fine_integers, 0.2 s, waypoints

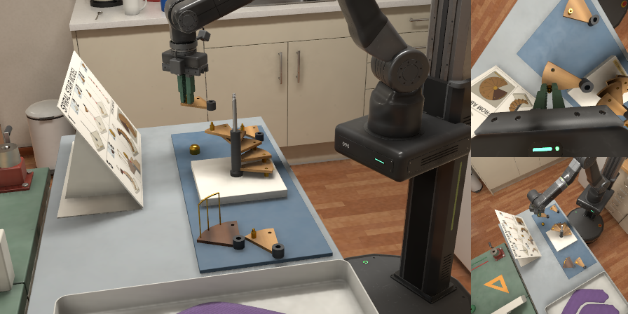R 568 -257 1019, 0 0 -100, -45 89 0, 10. Base. Camera 1287 1057 1572, -49 -75 -44, -83 56 -3
56762,-25651,101881,-7281,30541,-10,956,0,0,0

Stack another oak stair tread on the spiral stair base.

57923,-21988,105344,-9533,29930,-1,0,-13,-16,0
